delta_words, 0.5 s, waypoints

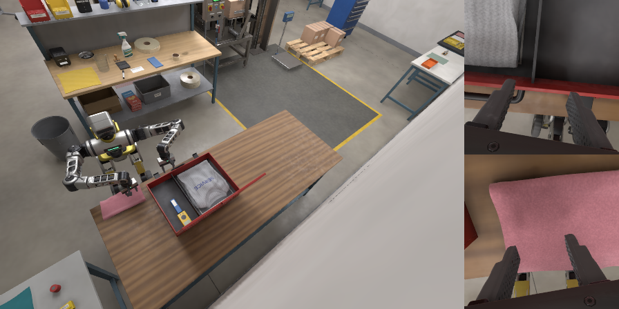R -510 1441 668, 1 100 0, -75 1 -66, 54. L -278 1366 832, 12 98 -17, -85 2 -52, 60. Base. Camera 1512, 11 80 59, 99 -13 0

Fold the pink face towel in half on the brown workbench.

R right 22 down 4 away 5 cw 7 close 4 L right 1 tipaway 0 B500500500
